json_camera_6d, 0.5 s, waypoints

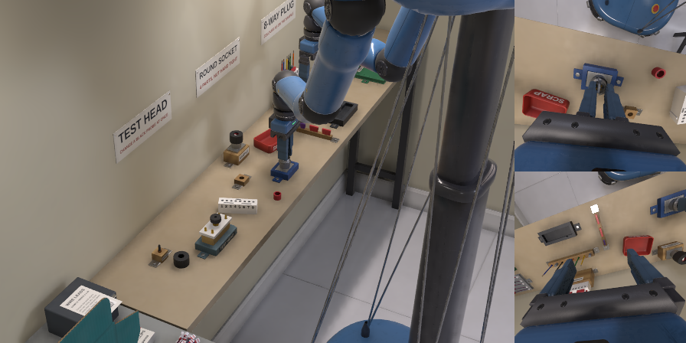R 168 -289 2441, 0 83 56, -57 46 -68, 94. L 79 -52 2327, 0 83 56, -46 49 -74, 18. Base. Camera 1321, 0 -83 -56
{"right": {"position": [0.168, -0.289, 2.441], "rotation": [0.824, 0.321, -0.467, -0.566, 0.460, -0.684], "gripper": 0.094}, "left": {"position": [0.079, -0.052, 2.327], "rotation": [0.888, 0.256, -0.381, -0.459, 0.494, -0.739], "gripper": 0.018}, "base": [0.000, 0.000, 0.000]}

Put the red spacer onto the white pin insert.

{"right": {"position": [0.168, -0.289, 2.440], "rotation": [0.824, 0.321, -0.467, -0.566, 0.460, -0.684], "gripper": 0.094}, "left": {"position": [0.064, -0.015, 2.251], "rotation": [0.886, 0.261, -0.382, -0.463, 0.492, -0.738], "gripper": 0.036}, "base": [0.000, 0.000, 0.000]}
